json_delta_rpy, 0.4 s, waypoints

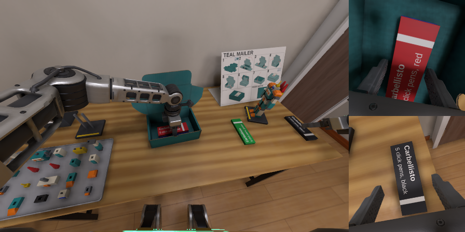R 457 -659 824, 53 6 -85, 12 -99 0, 80. L 457 8 792, 1 0 -100, -97 -23 -1, 62. Base. Head 0 48. Camera 119 0 1261, 67 0 -74, 0 -100 0

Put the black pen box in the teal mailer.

{"right": {"position": {"x": -0.1, "y": -0.5, "z": -38.4}, "rotation": {"roll": 0.0, "pitch": 0.2, "yaw": 0.1}}, "left": {"position": {"x": -3.2, "y": -0.6, "z": 50.3}}, "base": {"forward": 0.1, "left": 0.0, "turn_left": 0.0}}
